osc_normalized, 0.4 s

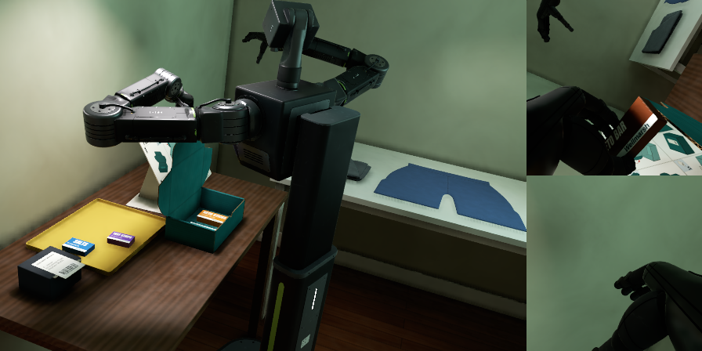R 490 -371 560, 64 0 -77, 77 0 64, 81, tips 13 -10 103, 18 89 104, 3 90 105, -11 90 102, -24 88 86. L 422 38 386, 34 -21 -92, -12 96 -26, 29, tips 12 -17 105, 18 -59 105, 3 -59 105, -10 -58 102, -23 -55 92. Base. Camera -734 1162 913, 53 -75 -40, -77 -62 13

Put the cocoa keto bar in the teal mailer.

[-0.001, -0.005, -0.001, 0.000, 0.000, 0.000, -1.00, 0.000, 0.000, 0.000, 0.000, 0.000, 0.000, 0.000, 0.000, 0.000, 0.000, 0.000, 0.000, 0.000, 0.000, 0.000, -0.433, -0.323, -0.061, -0.150, 0.191, -0.259, 0.63, 0.000, 0.000, 0.000, 0.000, 0.000, 0.000, 0.000, 0.000, 0.000, 0.000, 0.000, 0.000, 0.000, 0.000, 0.000, 0.000, 0.000, 0.000]
